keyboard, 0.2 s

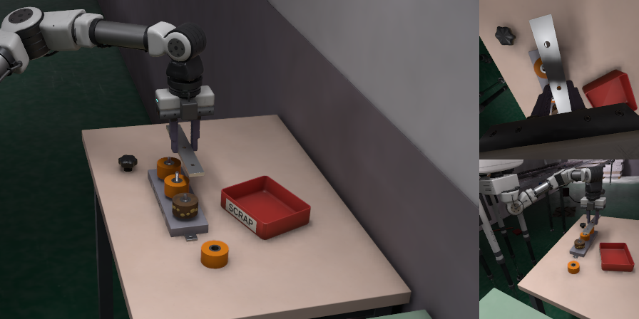R -72 769 1459, 1 100 -1, 96 -1 28, 30. Camera 882, 3 48 88, 100 -5 0

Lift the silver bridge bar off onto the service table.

> d11 w45 x30
